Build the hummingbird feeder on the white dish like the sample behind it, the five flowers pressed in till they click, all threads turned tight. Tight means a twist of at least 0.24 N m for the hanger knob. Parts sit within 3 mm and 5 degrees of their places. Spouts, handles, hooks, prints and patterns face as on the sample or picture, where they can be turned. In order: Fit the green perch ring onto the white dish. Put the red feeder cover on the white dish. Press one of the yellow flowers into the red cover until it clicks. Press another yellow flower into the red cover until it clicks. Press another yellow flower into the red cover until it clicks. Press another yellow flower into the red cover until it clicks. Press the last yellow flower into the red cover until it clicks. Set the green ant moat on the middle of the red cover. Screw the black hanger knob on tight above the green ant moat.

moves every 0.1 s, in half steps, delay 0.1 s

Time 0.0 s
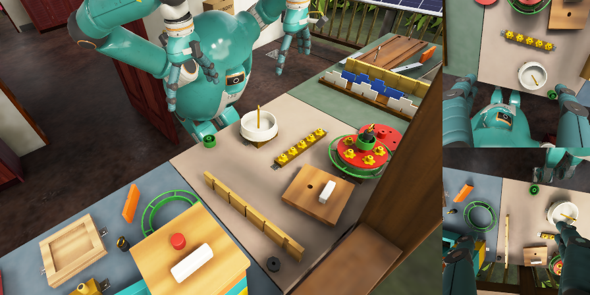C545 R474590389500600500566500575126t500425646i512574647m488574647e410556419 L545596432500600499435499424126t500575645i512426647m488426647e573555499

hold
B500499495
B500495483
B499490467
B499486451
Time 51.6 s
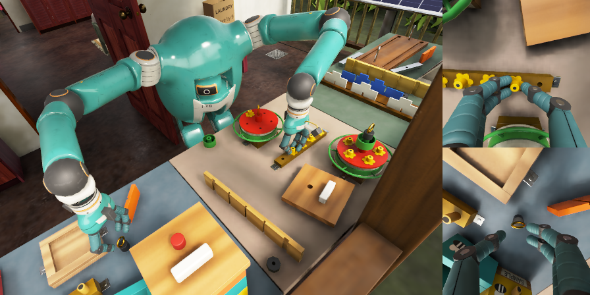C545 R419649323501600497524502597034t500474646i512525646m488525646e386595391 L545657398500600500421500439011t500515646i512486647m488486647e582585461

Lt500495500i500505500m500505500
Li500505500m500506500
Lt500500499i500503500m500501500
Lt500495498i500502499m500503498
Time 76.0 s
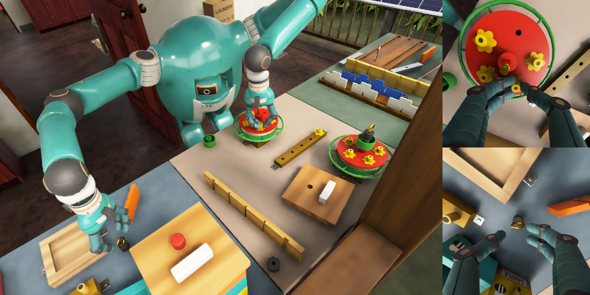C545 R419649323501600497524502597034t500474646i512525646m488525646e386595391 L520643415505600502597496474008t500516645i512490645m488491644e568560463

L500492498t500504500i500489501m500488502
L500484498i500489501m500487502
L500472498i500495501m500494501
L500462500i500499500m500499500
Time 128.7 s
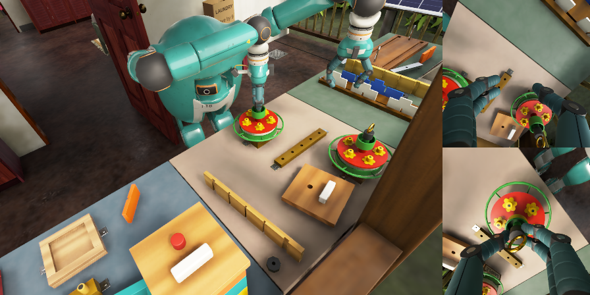C545 R520630426501600498526502597015t500483645i512516646m488514646e452576394 L588618429499600503595501468053t500536645i512465647m488465647e597570501

R498502502500612498500
R498502502500612498500e493474509
R498502502502612498500
R498502502500610498500e495474511
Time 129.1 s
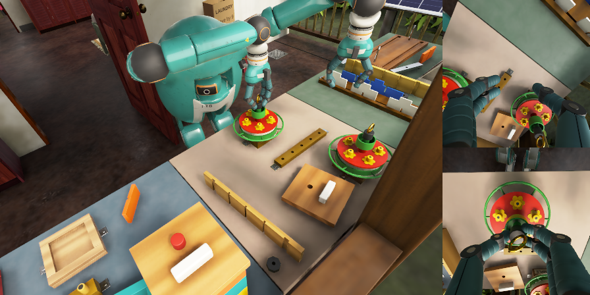C545 R519630426501600498588501547015t500484645i512516646m488514646e451570396 L588618429499600502595501468053t500536645i512465647m488465647e597570501

R500502502500610498500
R500502502500612498500e494468515
R500502502500610496500
R500502504500612496500
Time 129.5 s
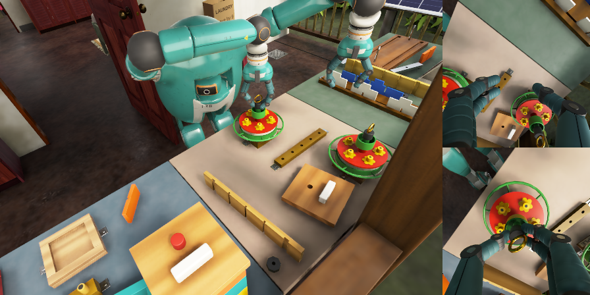C545 R519630426501600497595498468015t500484645i512516646m488514646e450564399 L588618429499600502595501468053t500536645i512465647m488465647e597570501

R502502502500612498500e498472518
R502502502502612498500
R502502502500610498500
R502502502500610498500e501470524
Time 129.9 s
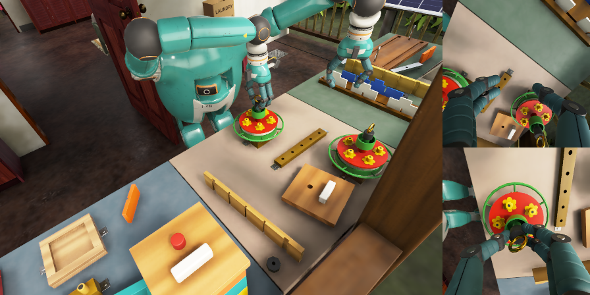C545 R520630427501600498540497409015t500484645i512516646m488514646e450559403 L588618429499600502595501468053t500536645i512465647m488465647e597570501

R502502502500610498500e502478518
R502502500500612498500e501490508
R502502500500610498500
R502502500500612496500
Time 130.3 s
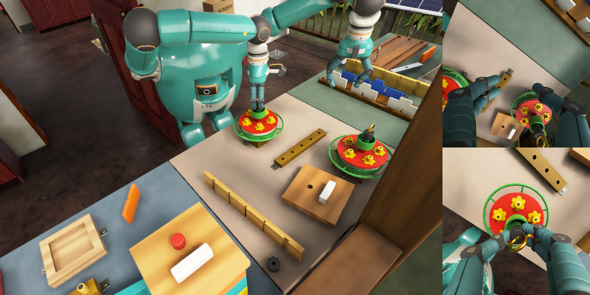C545 R520630427500600498461498408015t500484645i512516646m488514646e450555406 L588618429499600502595501468053t500536645i512465647m488465647e597570501

R502502500500604498500e501470526
R502502500500566498500
R502502500500524500500
hold
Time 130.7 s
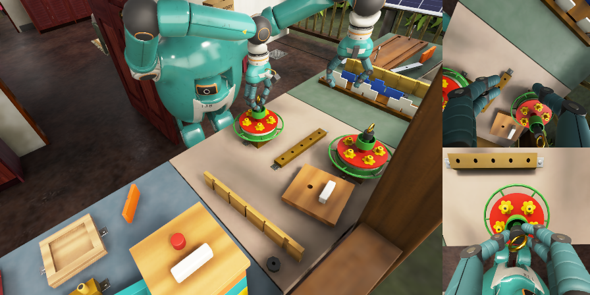C545 R520630427501600498421499438015t500484645i512516646m488514646e450550410 L588618429499600502595501468053t500536645i512465647m488465647e597570501

hold
Rt500512495i500491497m500490496
Rt500504499i500497499m500496499
Rt500499500i500501500m500501500
Rt500498500i500502500m500502500
Rt500497500i500503500m500503500
Rt500496500i500504500m500504500
Rt500495500i500505500m500507500
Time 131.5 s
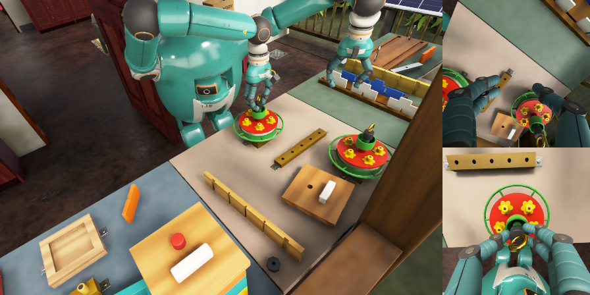C545 R520630427501600498421499438021t500481645i512520646m488517647e450551410 L588618429499600502595501468053t500536645i512465647m488465647e597570501

hold
Ri500501500m500503500
hold
R500500500500496500500
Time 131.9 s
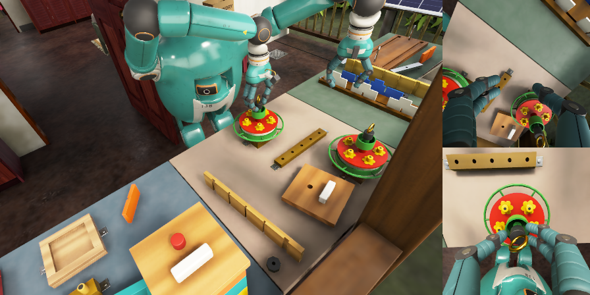C545 R520630427501600498422499438030t500477645i512523646m488523647e451551410 L588618429499600502595501468053t500536645i512465647m488465647e597570501

R500498500500476500500
R498498500500452500500
R498500500500424502500
R498500502500404502500e498526478
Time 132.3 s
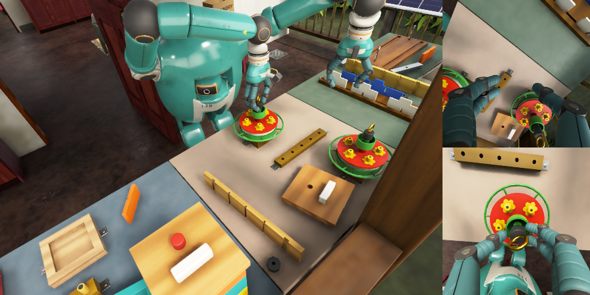C545 R520630427501600498440499420029t500476645i512523646m488523647e450554407 L588618429499600502595501468053t500536645i512465647m488465647e597570501

R498500500500394502500
R498498500500390502500e500526480
R498498500500390502500
R498500500498390502500
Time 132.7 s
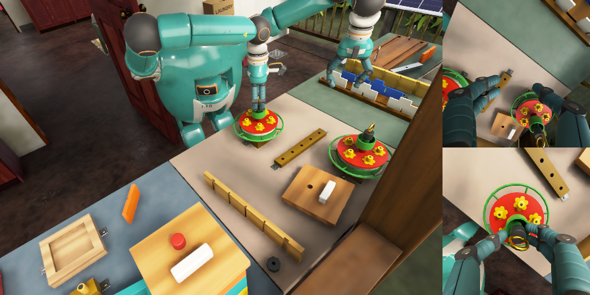C545 R520630427501600498513498401029t500476645i512523646m488523647e450560402 L588618429499600502595501468053t500536645i512465647m488465647e597570501

R498502500500390502500e502528482
R500500498500390502500
R500500498500390502500
R498500498500390502500e503526486
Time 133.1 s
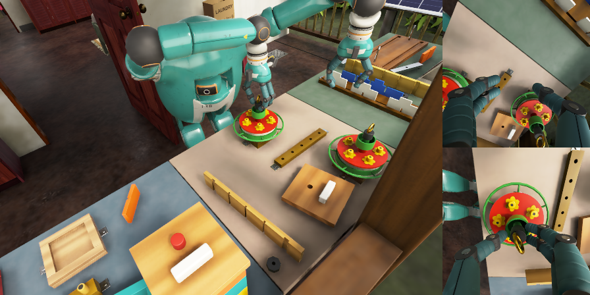C545 R520630427501600498581498441029t500476645i512523646m488523647e450566398 L588618429499600502595501468053t500536645i512465647m488465647e597570501

R498500498500390504500
R500500498498390502500
R502500500498390502500e505522490
R500500498500390502500
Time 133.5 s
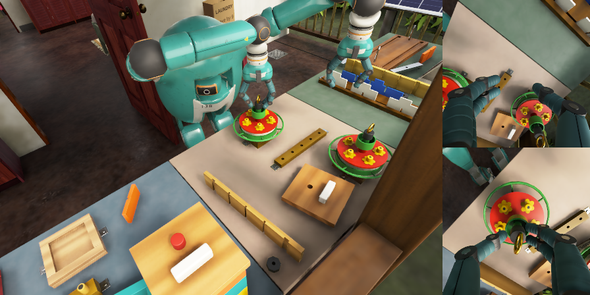C545 R519630426501600498598499518029t500476645i512523646m488523647e451571396 L588618429499600502595501468053t500536645i512465647m488465647e597570501

R500500498500390504500
R502502498500390504500e509524493
R502500500500390502500
R502500500500390502500
